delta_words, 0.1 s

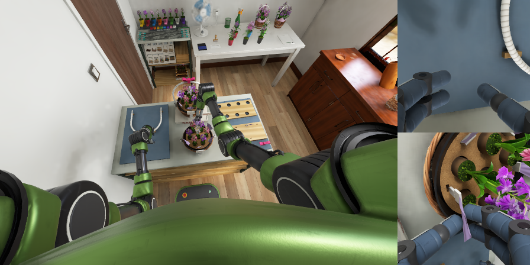R -11 781 500, -20 84 -50, 11 -49 -87, 2, tips 0 -10 145, 12 8 146, -12 10 146. L -326 856 391, -4 99 15, 2 -15 99, 28, tips 0 23 146, 12 -22 147, -12 -22 147. Base. Camera 963, 0 89 45, 100 0 0

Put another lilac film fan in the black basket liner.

R down 4 away 1 tipaway 0 close 2t500508497i500494498m500493498 L right 0 close 1t500500500i500500500m500500500 B500500500
